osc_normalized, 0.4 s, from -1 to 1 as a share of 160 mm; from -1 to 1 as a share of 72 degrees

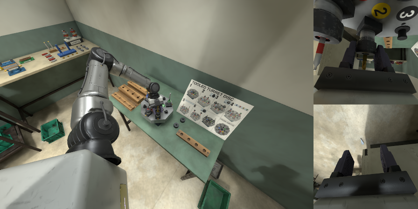R 322 -411 401, 0 0 -100, 62 -79 0, 61. L 295 488 148, 5 -57 -82, 100 8 0, 42. Base. Head 75 52. Camera 179 73 767, 16 60 -78, 97 -25 0

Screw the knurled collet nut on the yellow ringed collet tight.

[0.000, 0.000, 0.000, 0.000, 0.000, 0.000, -0.29, 0.007, -0.006, 0.000, -0.001, 0.002, -0.519, 0.33, 0.000, 0.000, 0.000, 0.000, 0.000]
